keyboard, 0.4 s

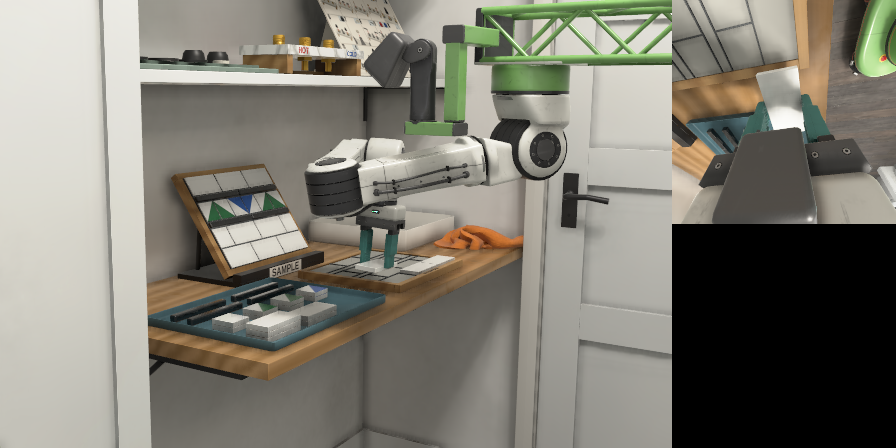R 91 361 1756, -7 100 -1, 85 6 -52, 48. Base. Camera 438, 0 16 99, 100 -1 0

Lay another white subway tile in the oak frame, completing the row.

> d42 f9 w65 j1 x10
